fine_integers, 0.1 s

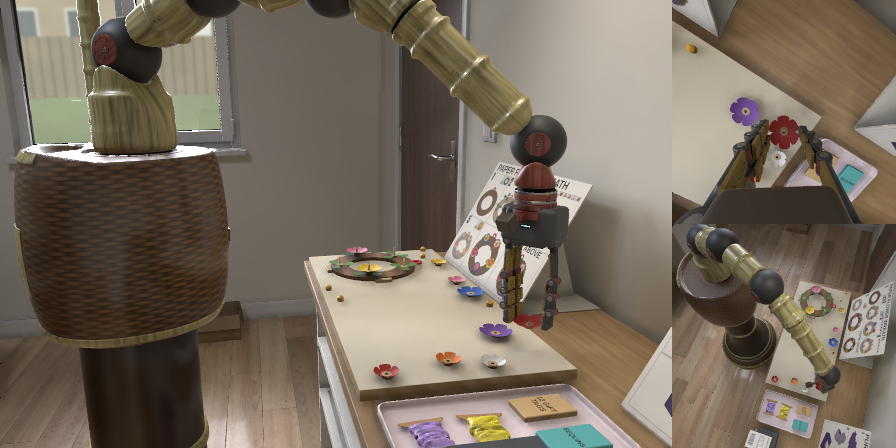R 587 -519 94, 1 0 -100, 35 -94 1, 47. Base. Camera -34 -1180 445, 38 90 -22, 92 -39 -2
58747,-51944,9356,30853,5558,136,4657,0,0,0

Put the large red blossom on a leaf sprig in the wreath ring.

59314,-46486,9999,30762,6113,56,4612,-12,-21,-2
